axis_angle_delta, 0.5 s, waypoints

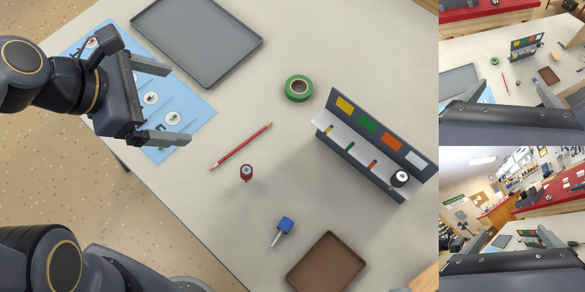R 330 -195 1170, 81 59 -7, 51 -75 -42, 110. L 352 220 1067, 63 -38 -68, -53 -85 -2, 110. Camera 174 -66 1623, 28 31 -91, 67 -74 -4

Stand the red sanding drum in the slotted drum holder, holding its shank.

right position: 0.0 0.0 0.0
left position: 3.8 -1.5 -10.1; rotation: 0.38 0.84 -0.39 17.5; gripper: 5.2
